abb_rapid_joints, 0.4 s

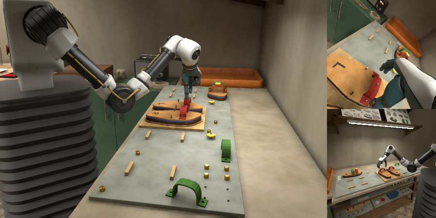R joints 36 6 98 34 -104 -37, 551 -186 106, 2 -2 -100, 63 77 0, 77, tips 15 1 125, 24 93 125, 7 93 125, -10 41 63, -21 39 58. Torso joints 349. Base. Camera -97 -1127 429, 46 82 -33, 87 -49 -1
MoveAbsJ [35.8,6.4,98.3,34.2,-103.5,-36.8], vmax, fine, tool0;
g_MoveTo 77.0;
Set_thumb [15.2,0.9,124.8];
Set_index [24.1,92.5,125.3];
Set_middle [6.8,93.2,125.2];
Set_ring [-9.9,40.9,62.7];
Set_little [-21.4,39.0,57.8];
Set_torso [349.3];
Set_base [0.0,0.0,0.0];

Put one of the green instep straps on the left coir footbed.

MoveAbsJ [35.7,8.1,98.9,36.0,-103.8,-36.3], vmax, fine, tool0;
g_MoveTo 77.6;
Set_thumb [15.3,0.3,124.8];
Set_index [24.1,92.6,125.2];
Set_middle [6.7,93.8,126.0];
Set_ring [-9.9,40.2,65.8];
Set_little [-21.0,39.0,58.4];
